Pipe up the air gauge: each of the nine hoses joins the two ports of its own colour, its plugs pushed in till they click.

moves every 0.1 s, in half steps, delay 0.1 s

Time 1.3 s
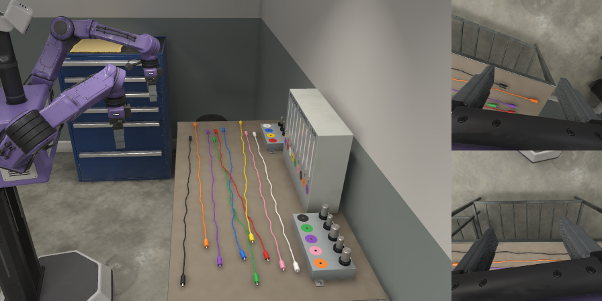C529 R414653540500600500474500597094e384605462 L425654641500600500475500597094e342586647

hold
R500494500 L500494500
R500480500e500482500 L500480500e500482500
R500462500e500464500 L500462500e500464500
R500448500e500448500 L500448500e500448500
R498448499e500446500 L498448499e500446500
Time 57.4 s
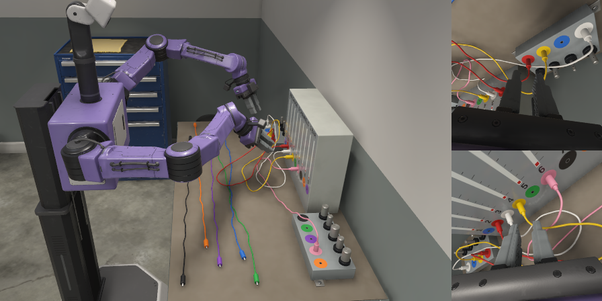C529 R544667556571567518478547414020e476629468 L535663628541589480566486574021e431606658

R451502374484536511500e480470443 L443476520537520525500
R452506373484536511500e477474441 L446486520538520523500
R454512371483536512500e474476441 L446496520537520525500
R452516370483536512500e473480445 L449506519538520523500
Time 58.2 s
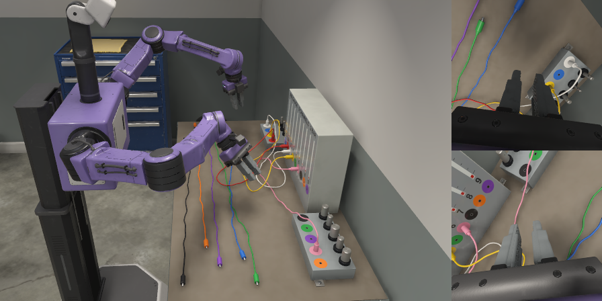C529 R528671511562575476438527426020e467621446 L516662635515597517586479547021e429596653

R462532380486536512500 L459548525537518525500
R464534384486536512500 L461554526538520523500
R467538391484536511500 L464560528536520522500
R470540396484536511500e482504477 L469564529536520522500
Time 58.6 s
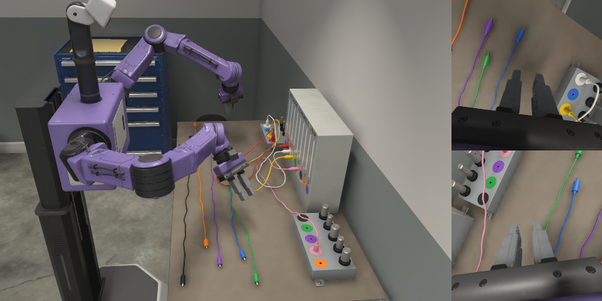C529 R521676490550576458422517439020e461621438 L509670640504593538593483532021e432594649

R474542404484536511500e491508488 L473568533536520522500
R478546412484536511500e496510492 L478572533536520522500
R484550424484536511500e505508504 L481570536535518521500
R488552436486532509500 L485566536533518519500
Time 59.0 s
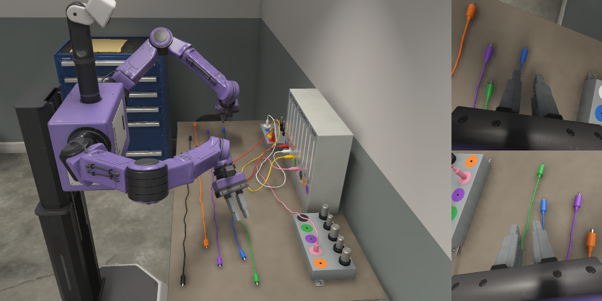C529 R517684473534574442410507457020e459621434 L504682645498582557598491517021e438596645

R493544452488526509500 L491554533527514517500
R495532469491520506500 L495538524520512513500e531524485
R498518483495512504500 L498518513512506507500
hold
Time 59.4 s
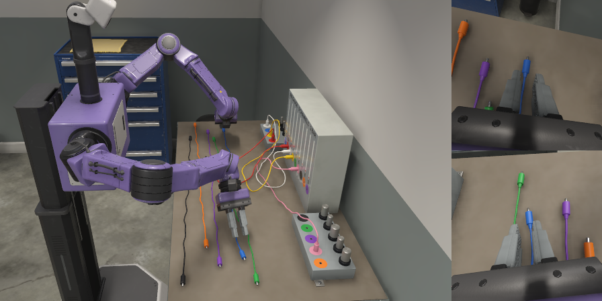C529 R516691465521571432404500471020e461623436 L503692651495572570600499508021e445600641

hold
hold
L501500498
R501502498 L500502503
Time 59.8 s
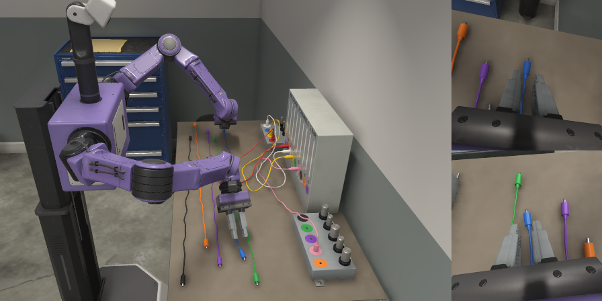C529 R515692465519571432404500472020e461623437 L502692651495571571600499507021e446601641

R506512482 L500512520
R509524464 L499524539499500502500
R510532460 L498532543
R507532468e490524483 L498534536
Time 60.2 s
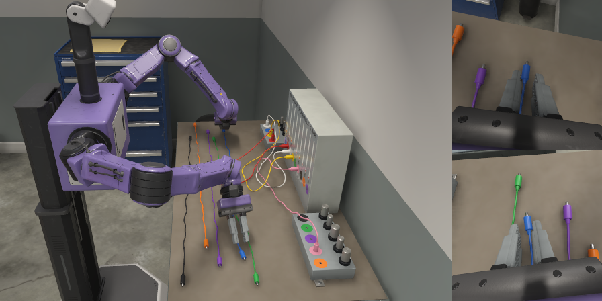C529 R516695461519571432404500472020e460624436 L502695655495571570600500507021e446602642

R504530481e494522488 L499530522
R503526490501500498500 L499526512
R501518496 L498516503
R500508500
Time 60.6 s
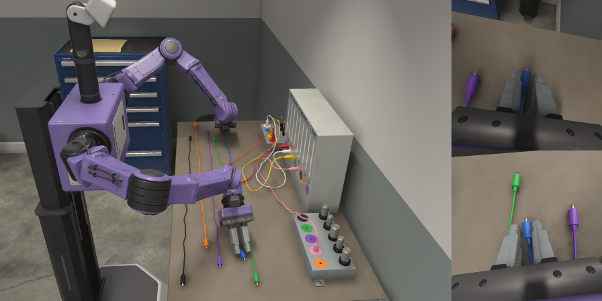C529 R517700457520571432404500472020e459628433 L502700659495571570600500507020e446605644

hold
hold
R499502502500500500480 L500504500500498500480
hold
hold
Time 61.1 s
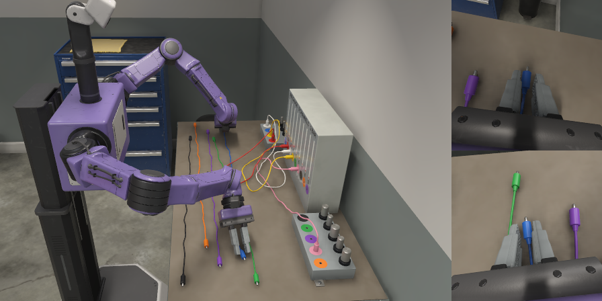C529 R517700457520571432404500472012e459629433 L502700659495571571600500507013e447606644

hold
hold
hold
R502488507503498500500 L504488495496500499500
R502472517503494500500 L504472491492498497500
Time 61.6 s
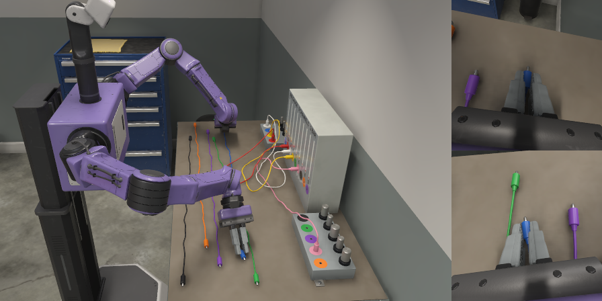C529 R517700457520571432404500472012e459629434 L502700659495570571600500508013e447606644

R505450536507488498500 L508456486486494492500e474480518
R507438555509482494500 L509452484481490489500e468482523
R512434578513476490500 L514454481474486485500e466488529
R517436598516472489500 L520458483470484483500
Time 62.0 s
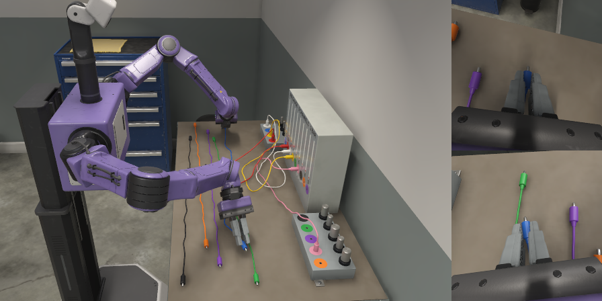C529 R518693463525573436406503466012e459625433 L503694657495576565599497511013e443603646

R523442614517470488500e517482525 L526464482466484482500
R525446623518468489500e522488531 L529468484464484481500
R525454631517468488500e527492537 L532470484464484481500
R526458633517468488500e531492548 L535470483465482479500
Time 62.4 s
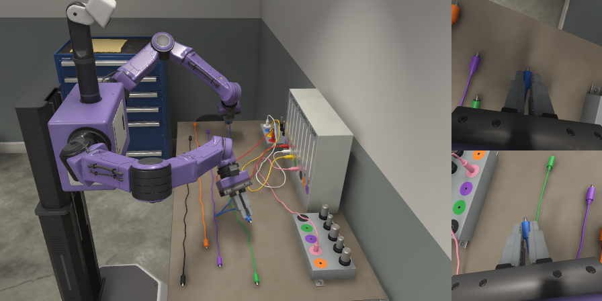C529 R521682482541576449414513451012e461622437 L507687654499587549597489522013e437602651

R527464635517468488500e532494551 L538474483465482479500
R529468636518468489500e531500553 L542476484465482479500
R530472637518468489500e531506555 L542480484464484481500
R529478639520468487500e530510557 L544480485464484481500
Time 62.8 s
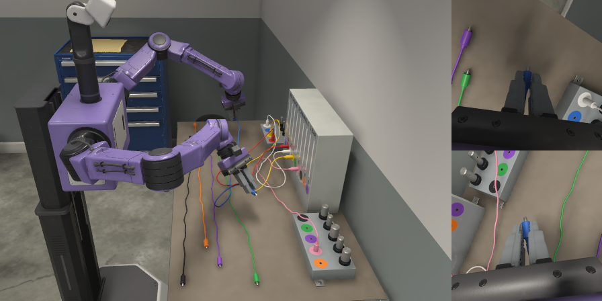C529 R526675506554577466426525437012e467621446 L514682651506595529592484535013e434603655

R529482639520466487500e527510557 L545484486465484479500
R531484640518466486500e526516562 L548486486467484481500
R532488638518466486500e525522563 L550488487467484481500
R534490639518468486500e523524567 L550490487464482481500
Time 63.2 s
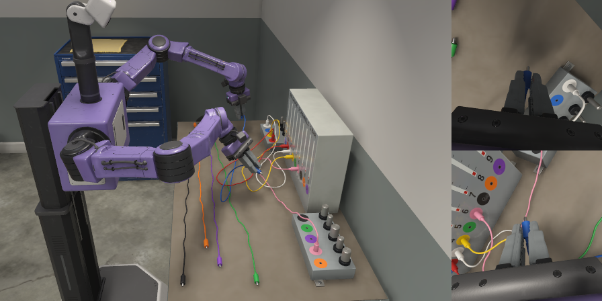C529 R531672530565575487442537427012e472622458 L522679648515598509586482548013e433607658

R534496639520468487500e520528567 L551492488465482479500
R535498641518468489500e516530569 L551494488465482479500
R538504637518466489500e514532572 L550496490465484479500
R542508635518466486500e509536572 L550500490465484479500
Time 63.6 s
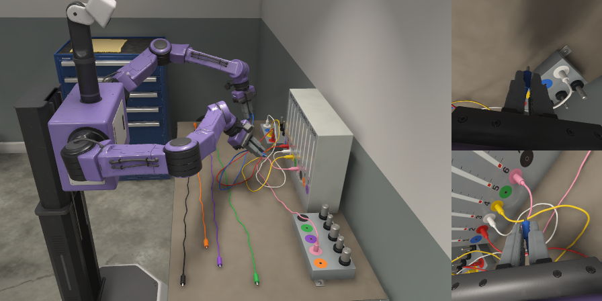C529 R537670555570571507460549422012e476627470 L531678646527596491578484561013e434611659

R542516631518468486500e505538574 L550502490465484479500
R544520625518468486500e500540570 L552504491465482479500
R547526612520468487500e498542563 L549508494465482479500
R547530595520468487500e495542554 L548512496465484479500e502526504
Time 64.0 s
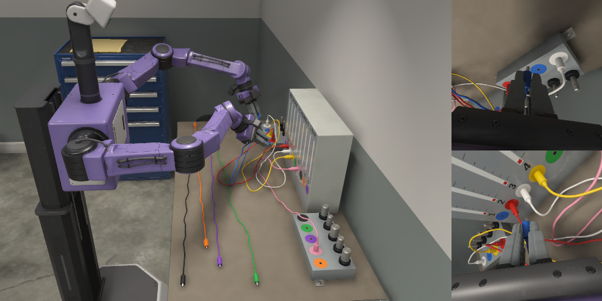C529 R544673579572564529479559422012e477633484 L540678644540588475569489571013e435616660

R545532571518468486500e494540538 L548516496467484481500e512542504
R540530550517472488500e495534526 L546518495470486483500
R534526528513478490500e497528518 L537520497475488487500
R526520515509484494500e497522510 L528516499483492490500
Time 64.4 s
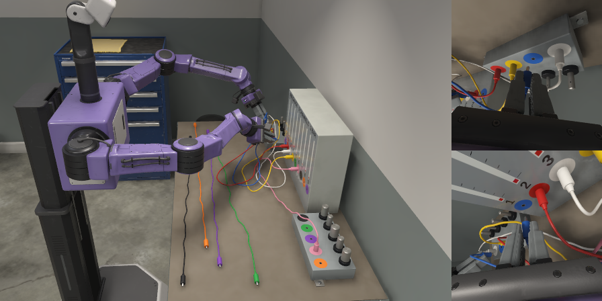C529 R552678594569554549498568427012e476640493 L549681643553576462561497579013e437623661

R515512504505490496500e499512502 L516510499
R506508499 L504506498497498498500
hold
hold
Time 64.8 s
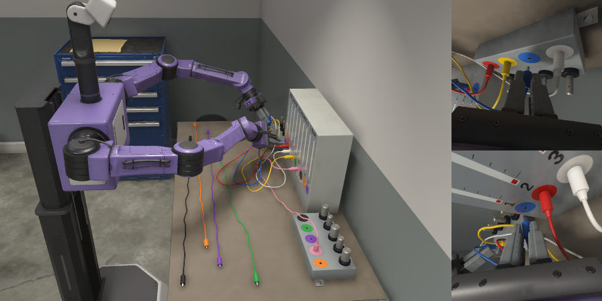C529 R555680596566550556506571430012e476642494 L553683643557571459558500581013e439627660

hold
hold
R507500498 L500506500
R514500498498502499500 L500514500
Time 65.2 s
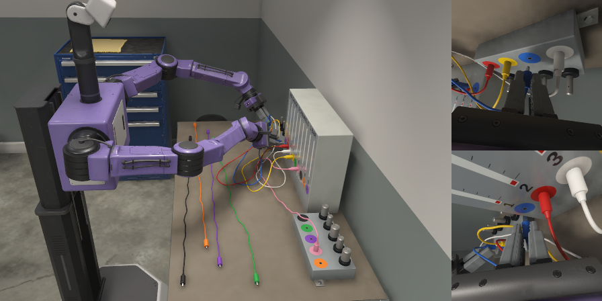C529 R556681596566550556506571430012e476642494 L552683643558571459558500582013e439627661

R520500497 L500520500
R520500500 L502522501
R523502499 L502524501502500501500
R524504501 L503526500
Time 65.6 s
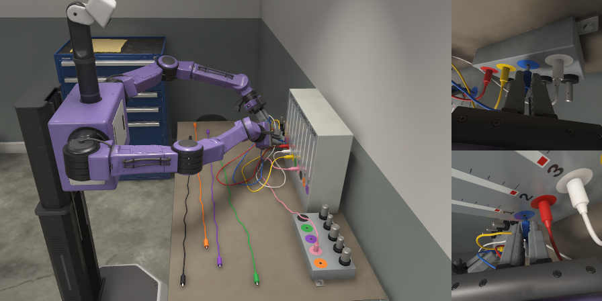C529 R559681596567550555505570429012e475642496 L553686644558571459558500582013e439629660

R528506499500502500500 L503530502502500504500
R534508498500504497500 L505538504504500505500
R538510499 L506544505504502508500
R544512498 L509550504
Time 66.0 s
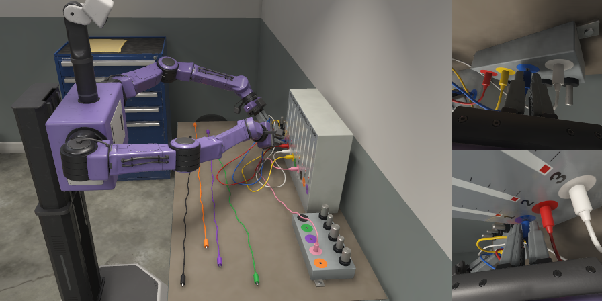C529 R560681596566550555506571429012e474642500 L553688643558570459558500582013e441630659

R550512497500506497500 L508556506504502511500
R550514497 L510558507504500511500
R550514497498508496500 L510556507
R542512497 L510552507
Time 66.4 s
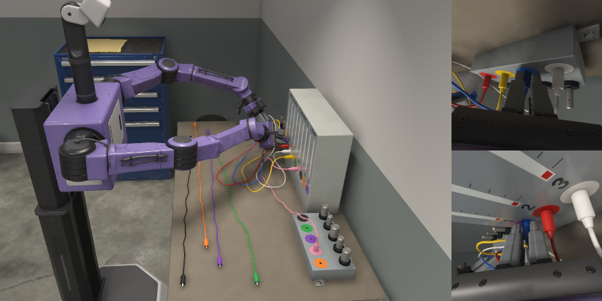C529 R562681596566550556506571429013e473643503 L552689643558571459558500582013e442631658

R521508498498504499500 L505530504502500507500
R501502498500500500500e511494466 L500506503500500503500
R497500498 L499502502500500500500
L502500501
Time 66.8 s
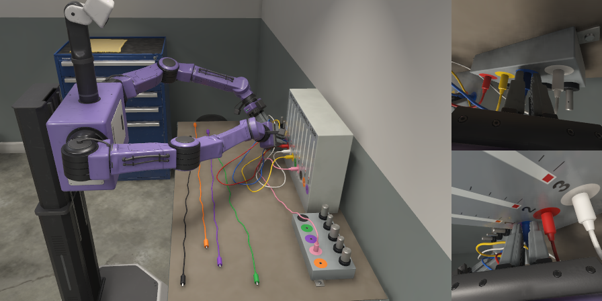C529 R562681596567550555506570429012e474642502 L552689643557571459558501581013e441631659

R498500499
hold
hold
R500500500500500500500 L500500500500500500500
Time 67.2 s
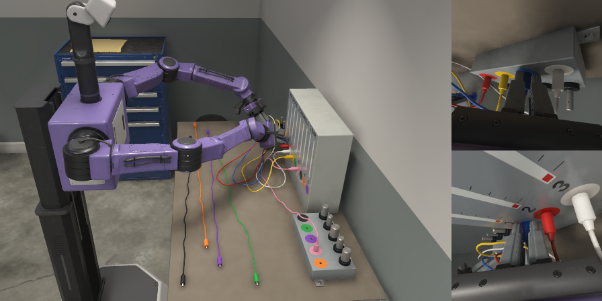C529 R562681596567550555506570429012e474642500 L552689643557571458558501581013e440630660

hold
hold
hold
R498500499500500500510 L500500500500500500510
R497500498500500500508 L500500500500500500508
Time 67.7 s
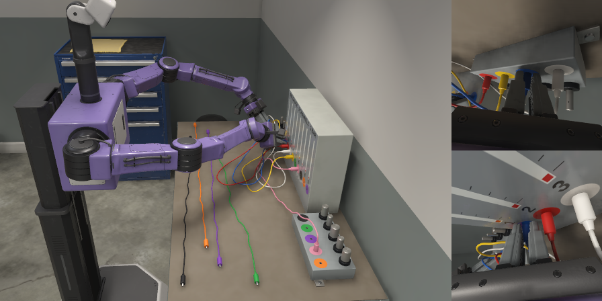C529 R562681596567550555506570429012e474642500 L552689643557571458558501581013e440630660

L500500500501498498500
R498502496502500501500
hold
L500498500
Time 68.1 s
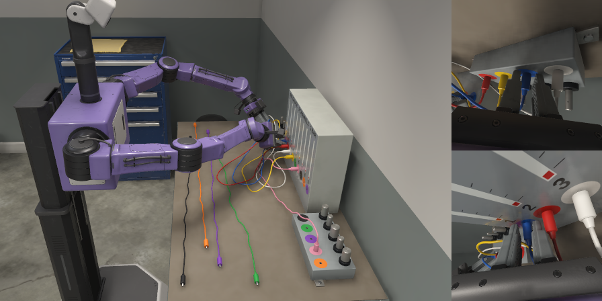C529 R562681596567550555506570429020e474642500 L552690644558571459558500582021e439630660

R496498495 L497494500
R490488490 L492484504
R483476480499502502500 L484470508502502501500
R472462467499504502500 L474450511503502502500
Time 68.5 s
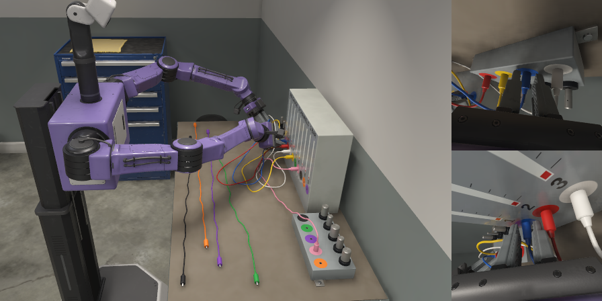C529 R561680595567550555506571429020e475642498 L552689644558571459558500582021e439629661

R463454450495510504500 L464436511508504506500
R454446428492516507500 L456424509514506511500
R449444407490524510500e504460411 L449422505522510514500
R449450387488530513500e498458409 L446424500529514519500
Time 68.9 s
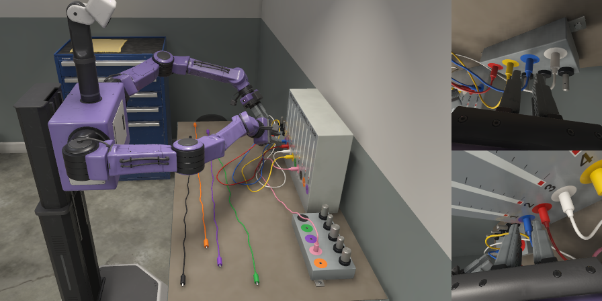C529 R555673588569552551501569428020e477636487 L547679646555574461559498581021e434623663

R453460375485534514500e493462415 L443434493533516519500
R458468369482536514500e487454420 L442442487533516522500
R461478364482538514500e483458425 L441450482533514522500
R464486361484538515500e481464431 L441458476533514522500
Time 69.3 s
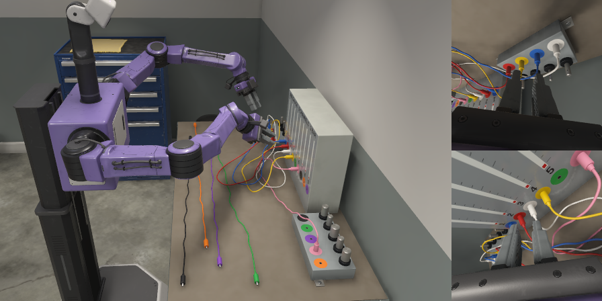C529 R547665567572561533482563424020e476629471 L537666645544585471567491574021e429613663

R468494359484538515500e477466433 L440466470535516521500
R469500357482538517500e475470437 L441476466535516521500
R472504357482538517500e474474441 L442484464533516522500
R473508355482538517500e471478441 L441492462533516522500
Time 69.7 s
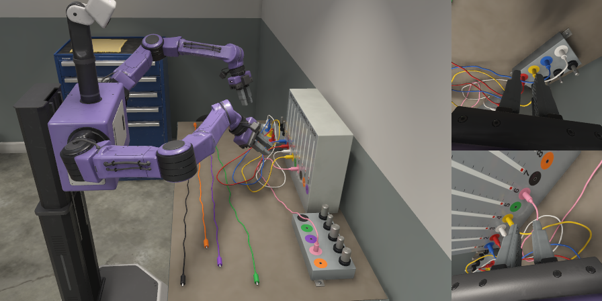C529 R541663542572569510460553425020e472623458 L526660640531594487574485565021e427605661

R474512357484538515500e470482443 L443502460533516522500
R474516357484538515500e469486445 L444510458533516522500e507468473
R477518356482538514500e468490449 L447516461533514522500e513470470
R477522356481538516500e469494452 L449522462533514522500
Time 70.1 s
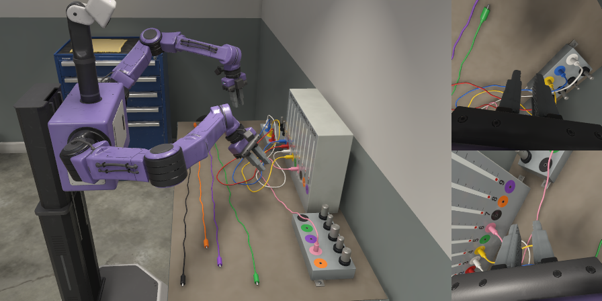C529 R536665517565575488439542432020e467619447 L516659634517598504582483555021e427599657

R478526359482538517500e469498455 L449530465533516522500
R478530359484538515500e471502459 L451538466533516522500
R479534360484538515500e473506463 L453544470532516521500
R479538360484538515500e473506465 L456548472533514519500
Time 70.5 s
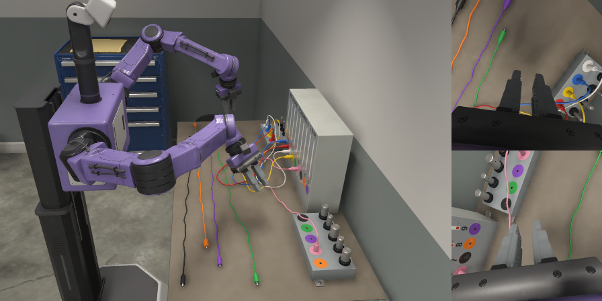C529 R532669492553578466422529445020e461619438 L507664627506597524589484543021e430594650

R480540363484538515500e477510471 L458552479533514519500
R480544369484538515500e480516473 L462558484533514519500
R482550377484538515500 L466560489532516521500
R483554388484538515500 L470564497532516521500
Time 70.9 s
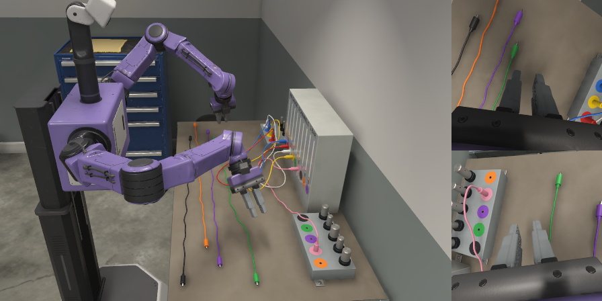C529 R529676468536578449409517462020e456621432 L499673623497590543594488532021e436591642

R485556402482538514500 L474566505532514521500
R488556419482536514500 L476568515530514520500e552526454
R489552437486532512500 L483562520529514519500e547530460
R494542458488526509500 L487548520524512515500e537528470
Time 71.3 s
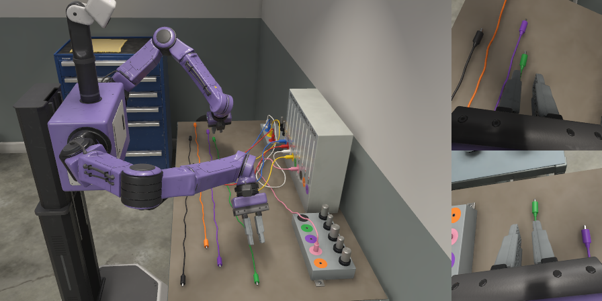C529 R526685449516574435402506483020e457623431 L494685623491579560598495521021e445593632

R493528475492518507500 L494532515516508509500
R496514489495510504500
L499506504
R500500500 L499500502500500500500
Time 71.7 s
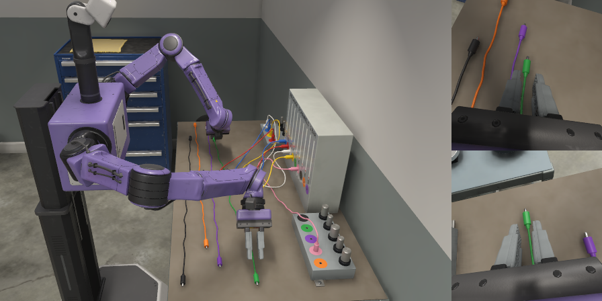C529 R525692443503571429400500495020e460625435 L493692626489571569599500515021e451597628

hold
hold
R503514480 L499510522
R506526462502498501500e489526482 L495522541503498500500
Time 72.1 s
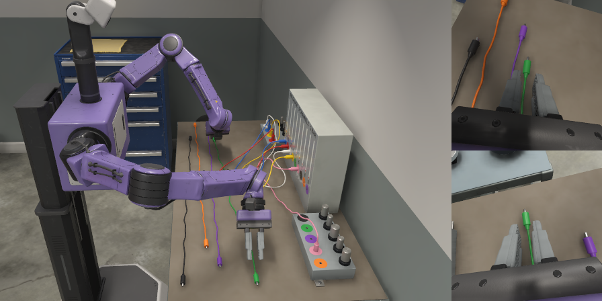C529 R525692443503570429400500496020e460625435 L493692626489571570599500515021e451597628

R506536455e487528480 L491532548
R503534465 L494534535
R503532480 L497530520500498500500
R501526488 L499526512
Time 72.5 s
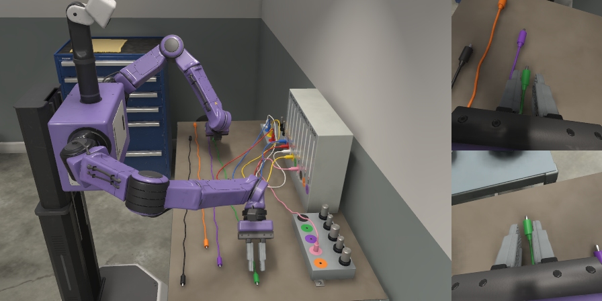C529 R526697437503571430400500495020e458629432 L492697633489570570599500516021e450599632

R501518496 L499516504
L499508502
hold
hold
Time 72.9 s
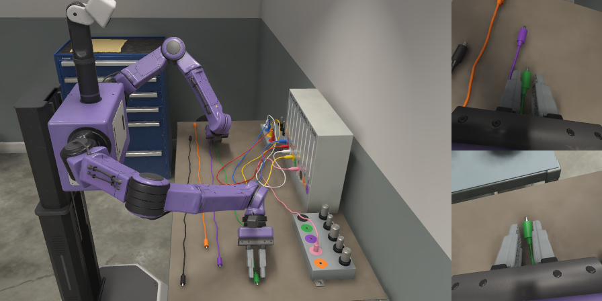C529 R526700435504571429400500495020e458630432 L492700635488570570599500517020e452601632

R500504500500500500480 L500502500500500500480
hold
R500504500
hold
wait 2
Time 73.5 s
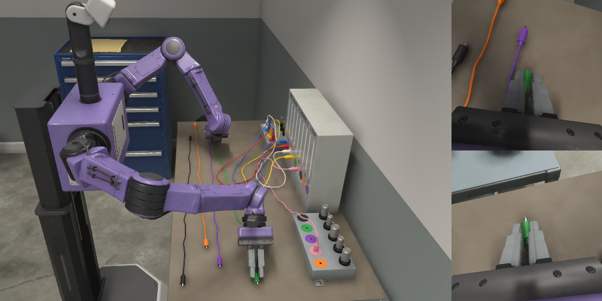C529 R526700435504571429400500495012e459630432 L491700635488570570599500517013e452601632

R501488506503500500500 L504486495500504500500
R502472511508502499500 L507470488500508500500e489484504
R504456518516506495500 L513450475500516500500
R505450524523510492500 L519438464500524500500
R509450532530514487500 L530434453500534500500
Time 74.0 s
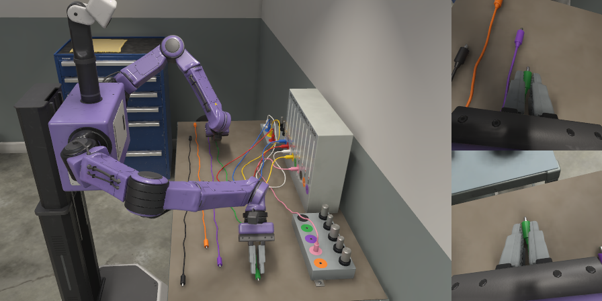C529 R526696437504574432400501496012e458628431 L493696633491570571599500513013e450599632

R515456536535516486500e486488489 L540436443500540500500
R521460538539518484500e490496490 L547440433500542500500
R525464541541518485500 L552444427500544500500
R526466542541518485500 L557448420500544500500e503492482
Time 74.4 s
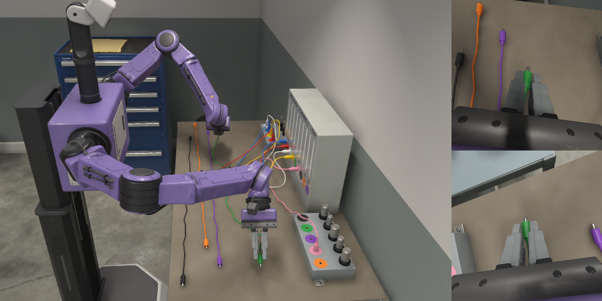C529 R529688443505585448401509506012e455626430 L499684623507570571600500490013e447594630

R528472543541518485500 L559454414500544500500e510500480
R532474544539518484500 L562460409500544500500e515506476
R534476545539518484500 L567462406500544500500e519508471
R535480546540516483500 L570470402500544500500e521514471
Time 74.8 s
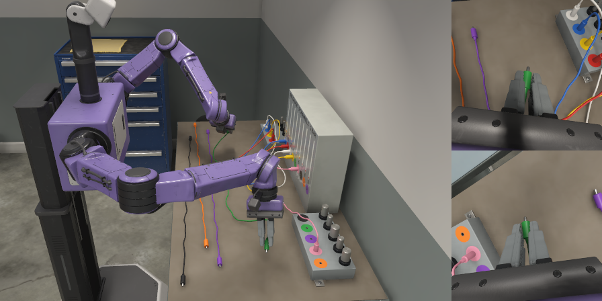C529 R534683451508595470403515521012e455625429 L509675608525570566593500464013e449593626

R538482546542516484500 L571474401500546500500e524520471
R540484547542516484500 L571480401498546499500e525524469
R541486545541518485500 L573486402498546499500e528530469
R541488545539518484500 L574494403498544499500e530536470
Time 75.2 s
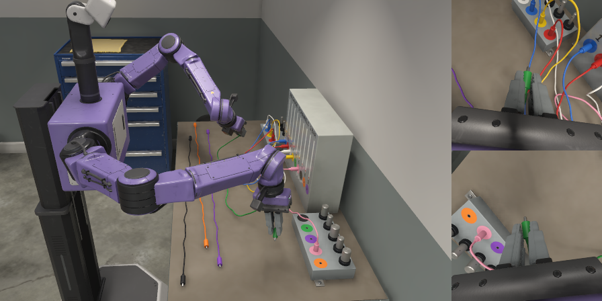C529 R540679459516599493408517535012e455625429 L522670591542570557580501440013e453596620

R542492544539518484500 L575498406500546500500
R543496542539518484500 L576506412498546499500
R545496541540518483500 L573512415498546499500
R545500536540518483500 L573518422498546499500e525548479
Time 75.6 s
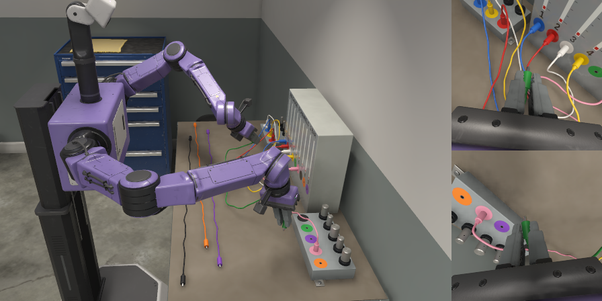C529 R548678467525596515414515549012e456627430 L535670574556571544561501421013e458602614

R547504535540518483500 L570522430498546499500e525552483
R547510530541518485500 L568526438498546499500e523552489
R546512529541516485500 L565532449498544499500e519552494
R547516525539516484500 L559536461498542499500
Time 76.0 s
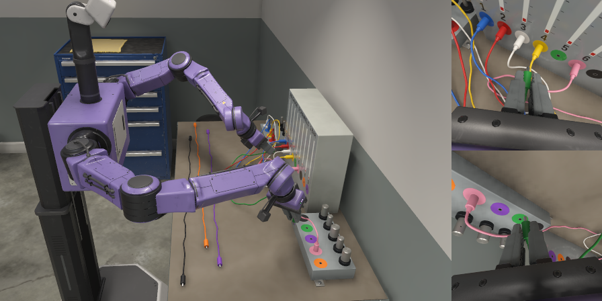C529 R556678473537587534421509561012e456631429 L547673561565571527537501407013e462611610

R545522521535514483500 L553536472498540499500
R538522513527512487500 L539530484498532499500
R527518507519508491500 L529524494500522500500
R515510504511506496500 L516514499500512500500
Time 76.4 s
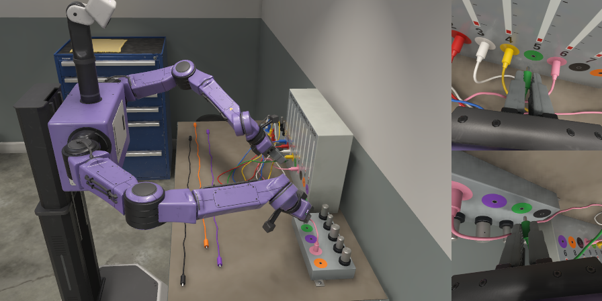C529 R564682477548574548428502569012e457636430 L557679555570571510514501401013e465619610

hold
hold
hold
hold
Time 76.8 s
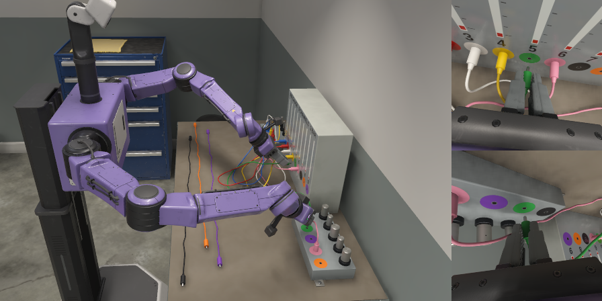C529 R566683477550571550430500571012e457638431 L559681554570571506508501400013e465620610

R499508502 L507500500498500499500
R497516500500498500500 L514498501
R497522500 L519498501
R500522500 L519500501
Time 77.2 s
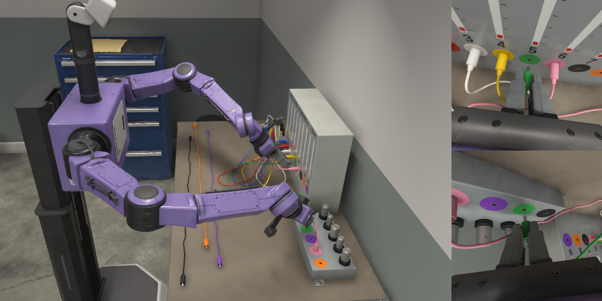C529 R566684477550571550430500571012e457638430 L560681555571571506508500400013e465621610

R503522500499500502500 L520502503
R503526500498500503500 L523502502500500497500
R504530498496500505500 L526502505
R504538498 L531504505
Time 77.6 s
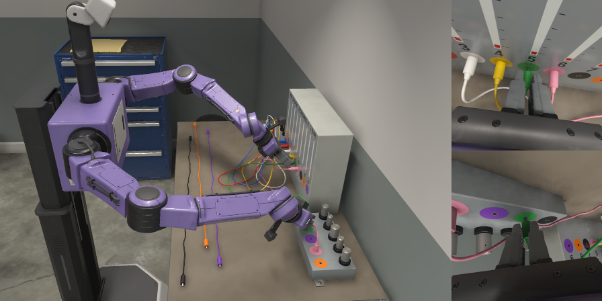C529 R566687477550571550429500571012e458639431 L563681555570571506508500400013e466622608

R507544498497500508500 L534504508501498496500
R507550498496498509500 L538506509
R510558497494498511500 L544508508502498494500
R510556497493498510500 L546508509
